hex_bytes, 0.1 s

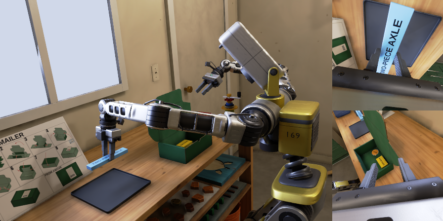R 158 357 1502, -75 56 -36, -46 -4 89, 50. L -289 489 1060, -12 99 -11, 75 2 -66, 34. Base. Camera 622, -3 29 96, 100 10 0

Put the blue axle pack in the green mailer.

8008008008008008008BA8F28AD7C88228197FEB44800800800
